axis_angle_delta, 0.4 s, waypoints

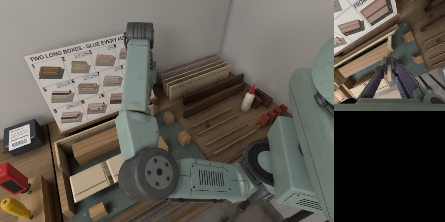R 636 -183 229, 7 -7 -99, -96 -28 -5, 6. Base. Camera 414 300 693, 19 -67 -71, -96 -27 -1

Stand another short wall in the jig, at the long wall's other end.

position: -4.8 -5.1 -4.7; rotation: 0.09 0.20 0.98 28.3; gripper: 0.0
base: 0.0 0.0 0.0
